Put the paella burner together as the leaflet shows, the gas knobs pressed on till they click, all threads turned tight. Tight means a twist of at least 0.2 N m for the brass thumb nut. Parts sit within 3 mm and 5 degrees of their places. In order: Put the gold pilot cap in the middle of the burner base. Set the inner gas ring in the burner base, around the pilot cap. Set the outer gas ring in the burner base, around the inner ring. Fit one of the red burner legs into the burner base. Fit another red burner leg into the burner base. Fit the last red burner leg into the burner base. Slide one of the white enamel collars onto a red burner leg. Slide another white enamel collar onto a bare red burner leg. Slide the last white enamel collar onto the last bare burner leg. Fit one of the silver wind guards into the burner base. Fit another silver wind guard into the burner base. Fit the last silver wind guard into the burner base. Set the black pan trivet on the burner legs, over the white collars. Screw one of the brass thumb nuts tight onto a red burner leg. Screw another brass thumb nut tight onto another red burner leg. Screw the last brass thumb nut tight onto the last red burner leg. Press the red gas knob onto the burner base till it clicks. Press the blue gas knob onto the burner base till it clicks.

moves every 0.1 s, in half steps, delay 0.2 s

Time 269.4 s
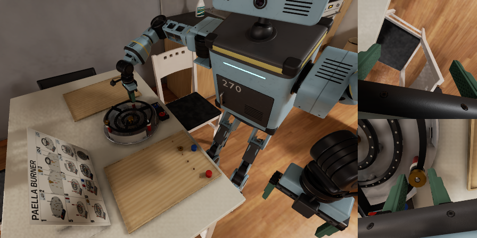C545 R427683485500600501442499581033e476593532 L565618293500600500572501431110e637545316

hold
hold
R500500500500508500500
R500500500500550500500
R500500500500594500500
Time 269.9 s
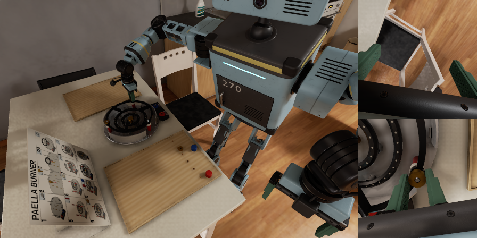C545 R427683485500600501442499581026e476593532 L565618293500600500572501431110e637545316

R500500500501612502500e499504503
R500500500501614502500
R500500500500616500500
R501500502500616500500
R501500502501616502500e501504504
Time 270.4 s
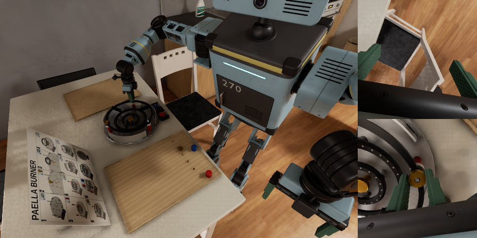C545 R427683485500600501519499598026e476593532 L565618293500600500572501431110e637545316

R501500502500614500500
R500500500500614500500
R500500500501616502500
R501500502501616502500
R501500502498616501500e502502503
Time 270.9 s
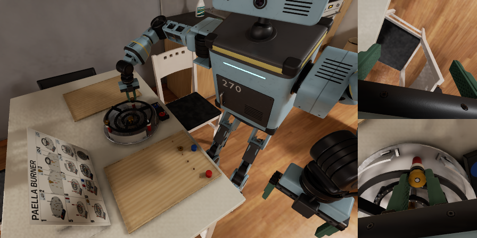C545 R427683485500600501596500527026e476593532 L565618293500600500572501431110e637545316

R501500502498616501500
R501500502501616502500
R501500502501616502500e499502503
R501500502500616500500
R501500502500614500500
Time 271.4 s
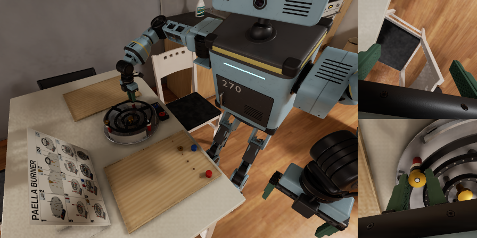C545 R427683485500600501567501426026e476593532 L565618293500600500572501431110e637545316

R501500502501614502500
R500500500501616502500e501504504
R501500502500616500500
R501500502500616500500
R501500502501616502500
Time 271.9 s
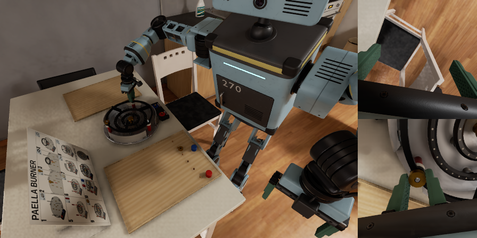C545 R427683485500600502463501407026e476594532 L565619293500600501572501431110e637545315

R500500500501614502500
R500500500498614501500e502504503
R500500500498616501500 Le497494502
R501500502501608502500e501502504
R501500502501566502500
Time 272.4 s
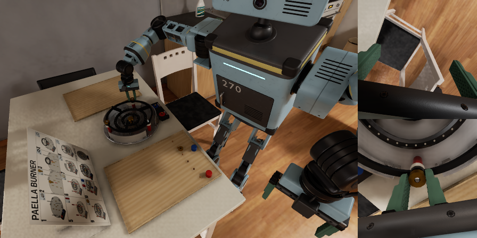C545 R427683485500600501400500491026e476594532 L565619293500600500572501431110e637545315

R500500500500522500500
R500500500500504500500
hold
R500500500500500500510
R500500500500500500507
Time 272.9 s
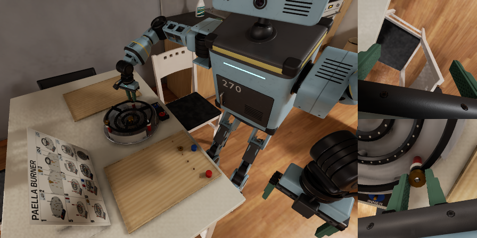C545 R427683485500600501409500542026e476594532 L565619293500600500572501431110e637544316

R500500500500492500500
R500500500500450500500
R500500500500406500500
R500498500500388500500
R500500500500386500500e499502503
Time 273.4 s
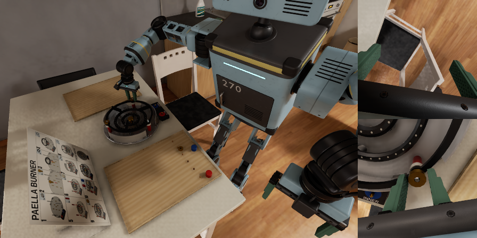C545 R427683485500600501404500526033e476594532 L565618293500600500572501431110e637544316

R500500500500386500500
R500500500502384499500
R500500500502384499500
R500500500501384497500e498502501
R500500500501384497500
